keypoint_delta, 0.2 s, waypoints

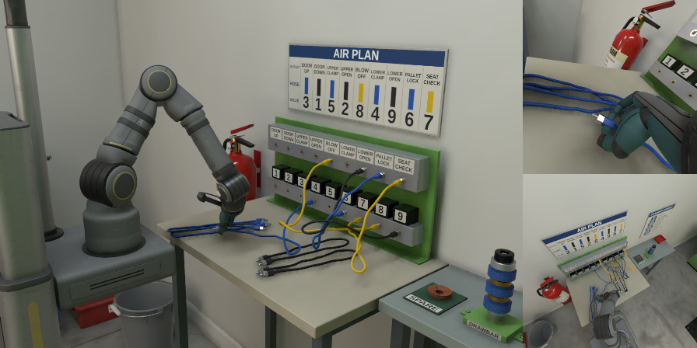R -111 564 1336, -30 95 8, 26 0 97, 2, tips 15 28 90, 16 47 92, 5 38 52. Base. Camera 1426, 0 28 96, 100 0 0

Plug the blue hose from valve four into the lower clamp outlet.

R514472493491496519493496509t501510495i501489493m500500500 B500499500
